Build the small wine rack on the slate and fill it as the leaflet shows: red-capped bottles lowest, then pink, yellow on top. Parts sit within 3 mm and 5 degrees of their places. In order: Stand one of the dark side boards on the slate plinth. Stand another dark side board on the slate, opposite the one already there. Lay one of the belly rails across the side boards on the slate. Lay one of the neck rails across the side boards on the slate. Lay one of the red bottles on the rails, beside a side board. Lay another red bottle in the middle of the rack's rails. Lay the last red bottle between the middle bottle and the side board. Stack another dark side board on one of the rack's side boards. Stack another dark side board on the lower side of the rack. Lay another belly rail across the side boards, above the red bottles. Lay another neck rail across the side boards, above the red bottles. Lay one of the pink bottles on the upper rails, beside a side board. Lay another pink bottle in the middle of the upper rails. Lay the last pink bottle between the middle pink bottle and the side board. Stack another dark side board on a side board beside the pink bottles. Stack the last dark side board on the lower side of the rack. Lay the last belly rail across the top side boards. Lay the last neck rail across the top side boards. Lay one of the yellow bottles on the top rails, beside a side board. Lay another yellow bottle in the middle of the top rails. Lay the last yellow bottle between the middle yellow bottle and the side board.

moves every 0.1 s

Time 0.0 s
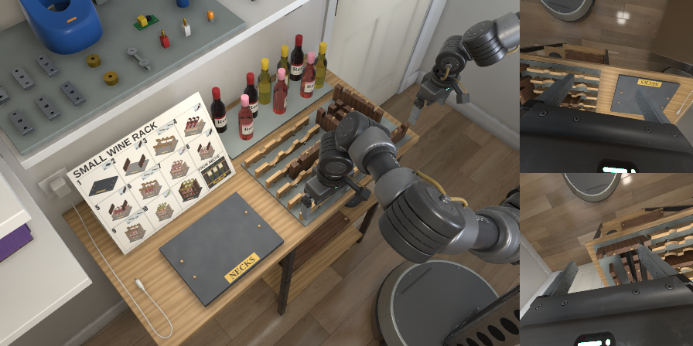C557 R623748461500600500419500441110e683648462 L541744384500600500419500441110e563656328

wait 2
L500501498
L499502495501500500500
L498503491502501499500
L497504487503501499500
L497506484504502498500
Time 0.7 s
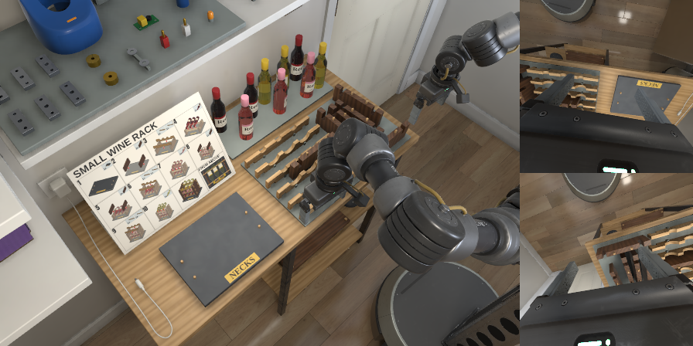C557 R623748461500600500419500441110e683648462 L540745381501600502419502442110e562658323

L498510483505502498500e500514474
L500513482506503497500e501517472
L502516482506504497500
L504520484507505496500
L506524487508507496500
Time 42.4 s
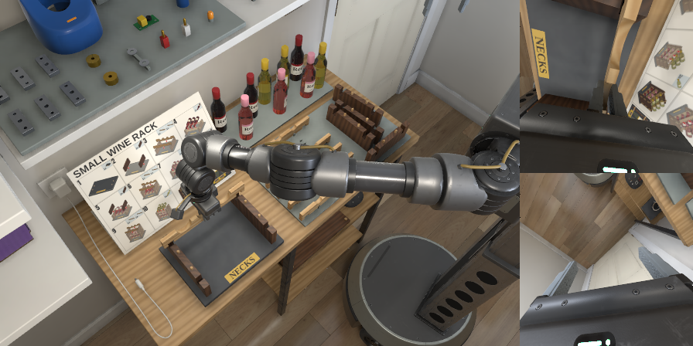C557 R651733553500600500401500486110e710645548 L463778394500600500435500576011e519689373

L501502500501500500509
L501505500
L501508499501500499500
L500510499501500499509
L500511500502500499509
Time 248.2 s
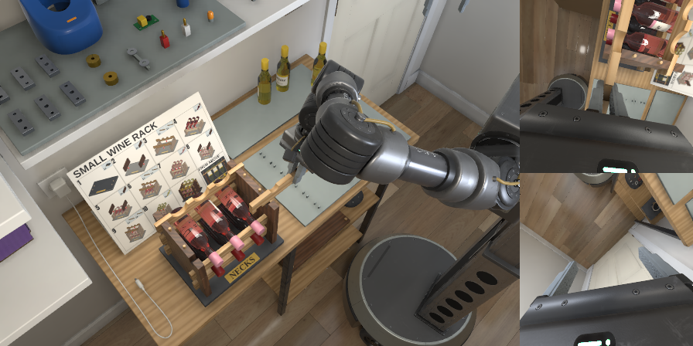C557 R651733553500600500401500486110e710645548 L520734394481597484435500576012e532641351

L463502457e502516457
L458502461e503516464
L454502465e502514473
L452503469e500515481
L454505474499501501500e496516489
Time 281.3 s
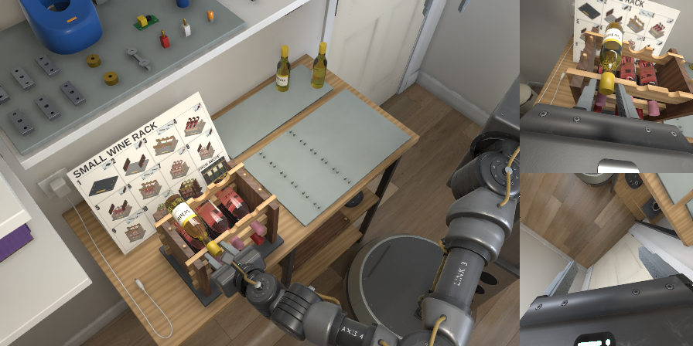C557 R651733553500600500401500486110e710645548 L474747355444550566576500565036e568696281

hold
L500497500500500500512
L500494500
L501487501e502502499
L501480503e503504499
L502474507e502500499
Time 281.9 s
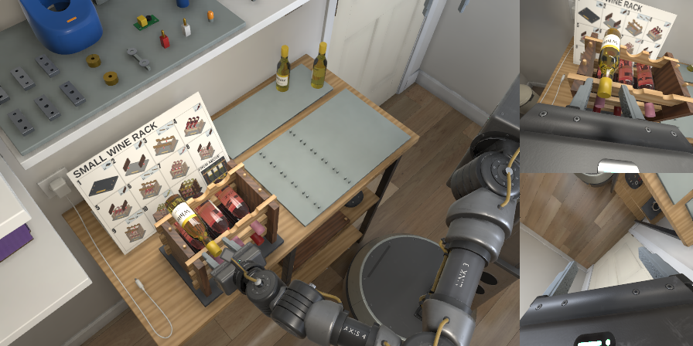C557 R651733553500600500401500486110e710645548 L474742356444550566576500565048e569697281

L503474513e497497501
L506479524499500499500e491496504
L507484534499500499500
L510492544498500498500
L512498550498500498500
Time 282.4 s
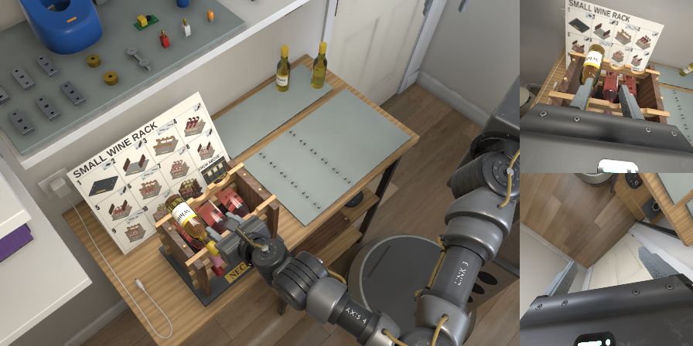C557 R651733553500600500401500486110e710645548 L477733369445552565576500565048e564695283

L513500555498500498500
L514501556498500498500
L514501556498500498500
L513501556498500498500
L513501557498501498500
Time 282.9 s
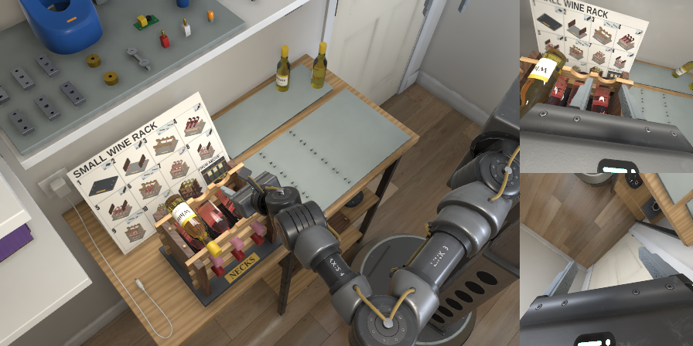C557 R651733553500600500401500486110e710645548 L484733394446555563576500565048e548689296

L513502556498501498500
Re500500500 L514502557498500498500e462483546
L514503557498500499500e463481551
L513502556498500499500
L514504555498500498500
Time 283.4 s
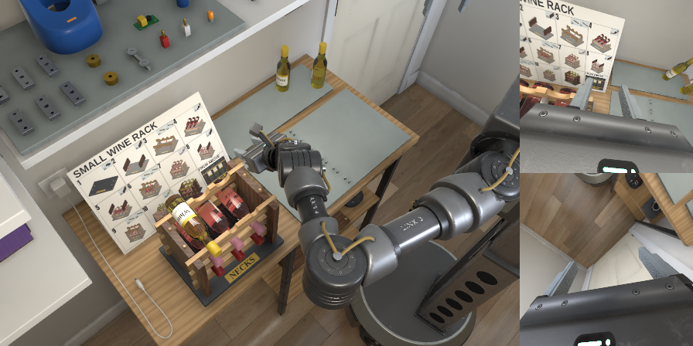C557 R651733553500600500401500486110e710645548 L491734422448559562577500564048e529681320

L514504555498500498500
L514504556498500498500
L513504556498500498500e482486568
L513504556498500498500e487485570
L513503555498500499500
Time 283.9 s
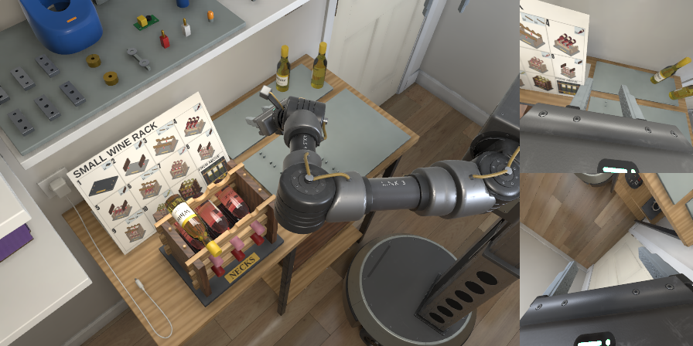C557 R651733553500600500401500486110e710645548 L499737451450563560577500564048e520675353

L514503555498500499500
L514504555497500498500
L514504556
L514504556498500498500
L514504554498500498500e513499559
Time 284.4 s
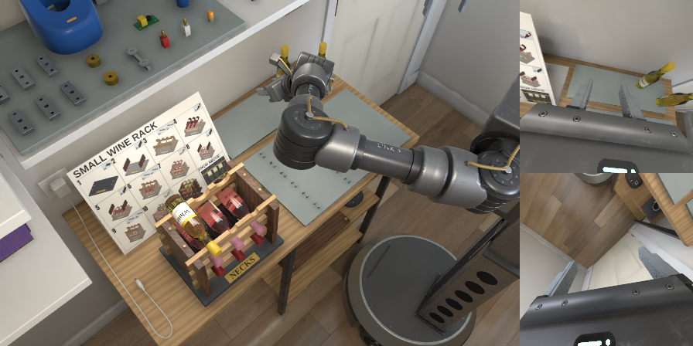C557 R651733553500600500401500486110e710645548 L507739482452567557577500564048e522673386

L513503555498500498500e517498558
L514504555498500498500
L514504555
L514504555498500499500
L513503555498500499500
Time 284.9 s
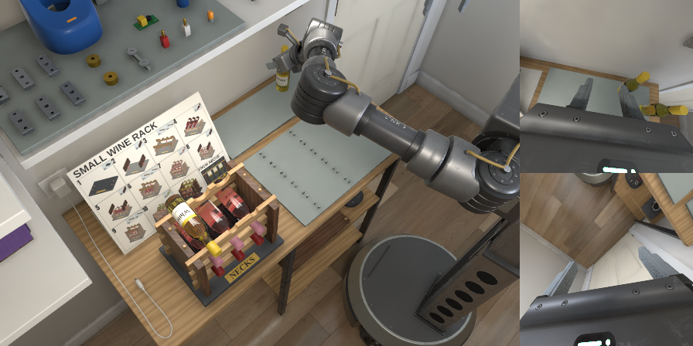C557 R651733553500600500401500486110e710645548 L514741507454570554576500564048e534674414

L513504553498500498500
L512506549
L510508544499500499500
L507510534
L505510524499500500500
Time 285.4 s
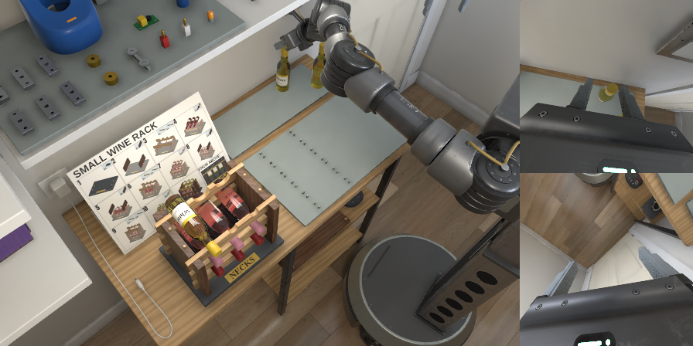C557 R652733553500600500401500486110e710645548 L522745533456574552576500565048e553681437

L502508514
L501505506
L499502502
L499501500
hold
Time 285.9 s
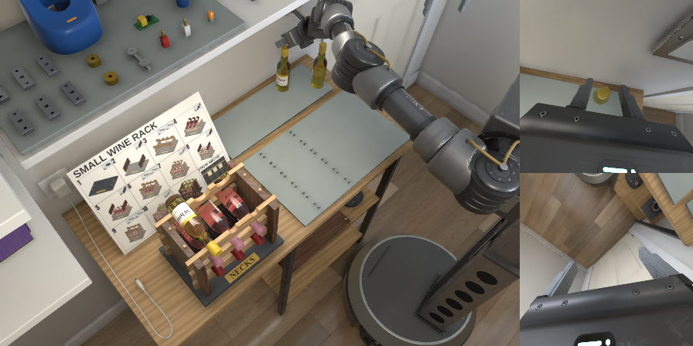C557 R651733553500600500401500486110e710645548 L522747537456574551576500565048e558684442

hold
hold
L500502500500500499490
L500505499
L501510499
L500515499
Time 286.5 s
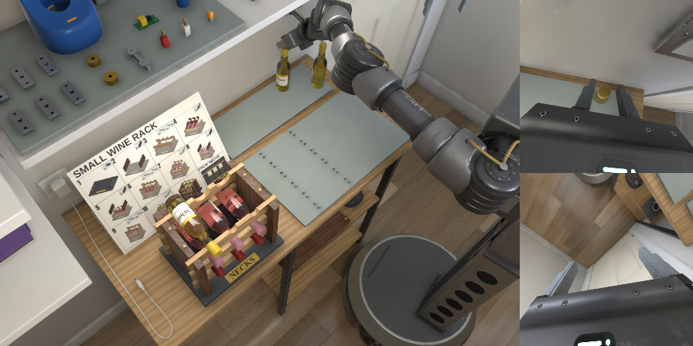C557 R651733553500600500401500486110e710645548 L523750537457574551576500565038e558685442

L500518500
L500517500
L500513500
L500507500
L500503499
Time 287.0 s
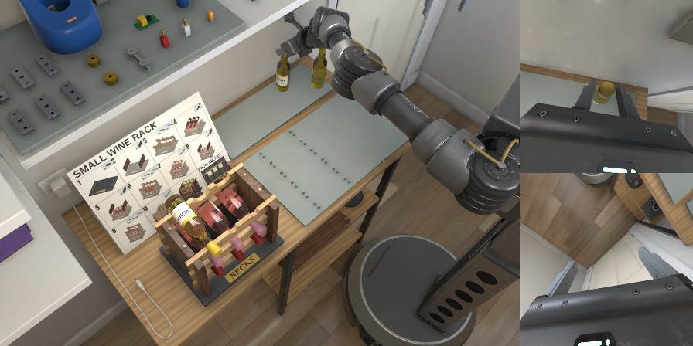C557 R651733553500600500401500486110e710645548 L523757537457574551576500565038e559690442

hold
hold
L500500500500501500462
hold
hold
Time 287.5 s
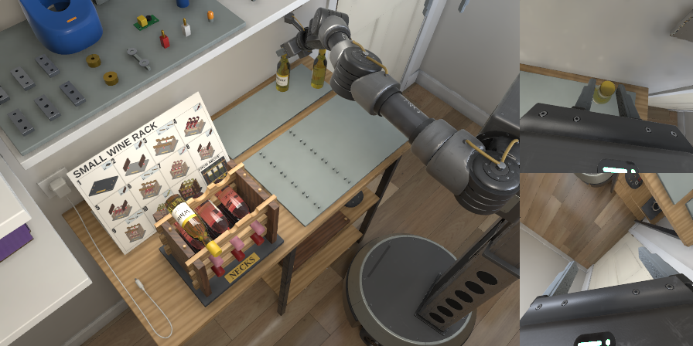C557 R651733553500600500401500486110e710645548 L523757537457574551577500564033e558690442

hold
hold
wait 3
L500497499
L500494497501500500500
L498487493
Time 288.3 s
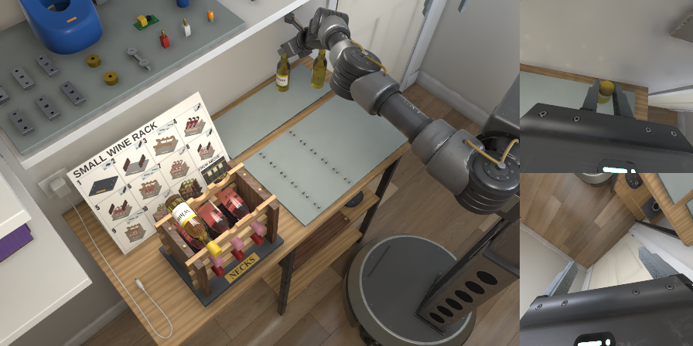C557 R651733553500600500401500486110e710645548 L523757537457574552577500564024e557689441

L497481487502500501500
L494475476503500503500
L493474466504500503500e464474463
L489474457505500504500
L488478450505500505500
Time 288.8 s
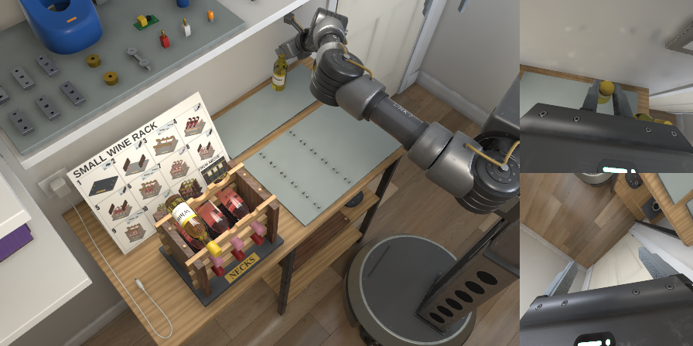C557 R651733553500600499401500486110e710645548 L519746524454569556577499564024e542679427

L487480447506500505500
L487480446506500505500
L486480446506500506500
L487481445506500506500
L486481445507499506500
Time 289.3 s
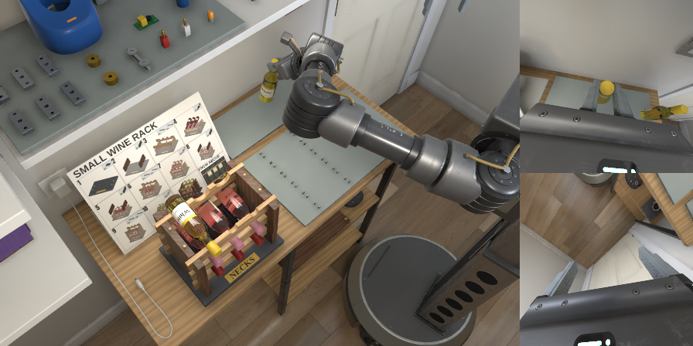C557 R651733553500600499401500486110e710645548 L512737501449560562577500564024e526673399

L486482446507499505500e485493439
L486482445506500506500
L486482446506500506500
L486483445506500506500
L486483445507500506500
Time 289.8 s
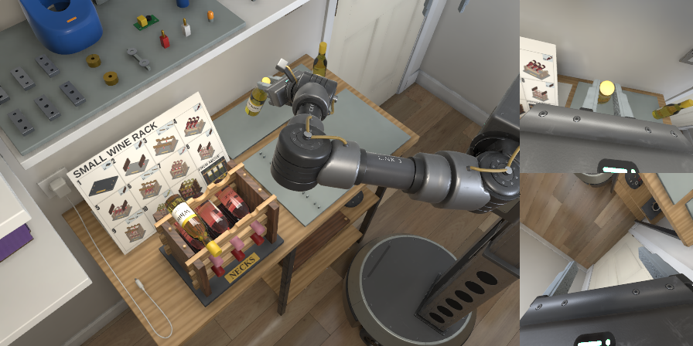C557 R651733553500600499401500486110e710645548 L504728471443546568577500564024e519673366

L486483445507500506500
L486483445507500506500e512518425
L486483446507500506500e518519428
L486484446507500506500e524519430
L486484445507500507500
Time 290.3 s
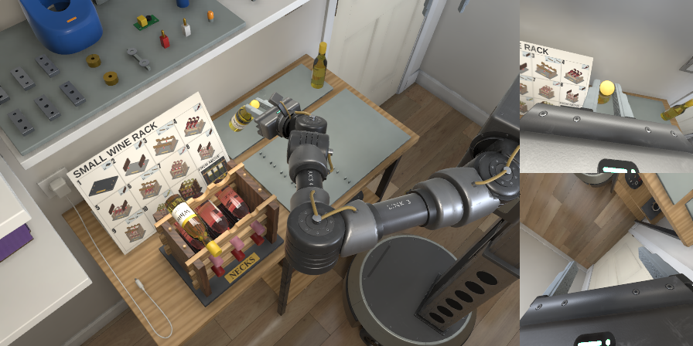C557 R651733553500600499401500486110e710645548 L496720443439532573577499564024e525681329

L486484446507500507500
L485485446506500507500
L485486448506500506500
L486487451506499506500
L487489456505499505500
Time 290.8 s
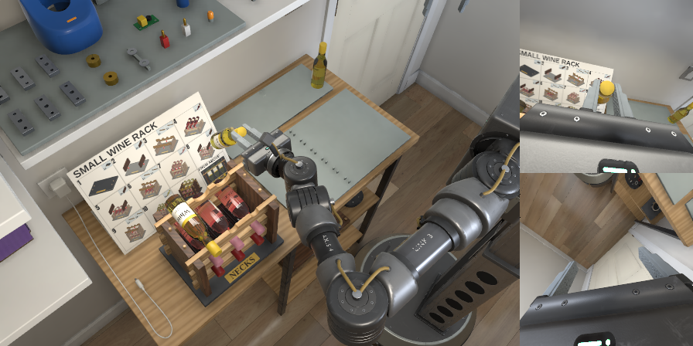C557 R651733553500600500401500486110e710645548 L488713417437518575577500564024e542689301

L485491459
L482493459502500502500
L480493457
L479495456501499502500
L481499459e520506487
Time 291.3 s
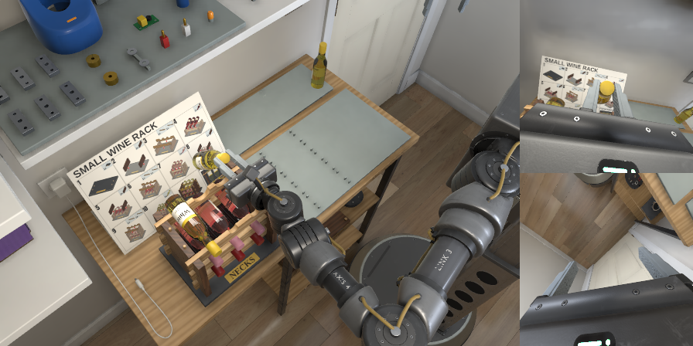C557 R651733553500600500401500486110e710645548 L478710395437515576577500564024e555691289

L484505466
L488510476
L493513486501499501500
L497511494
L499507497
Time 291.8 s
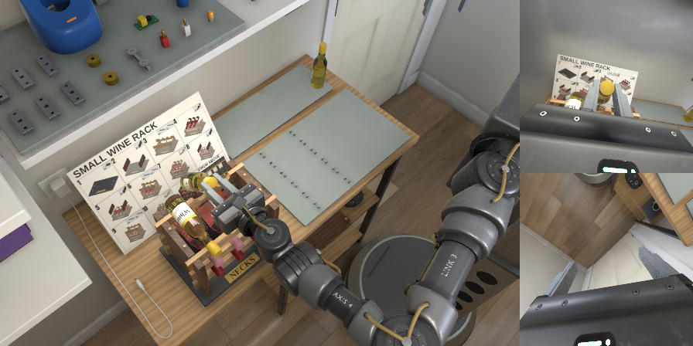C557 R651733553500600500401500486110e710645548 L472715384435514575576500565024e559692286

hold
hold
hold
L501498500501501501500
hold
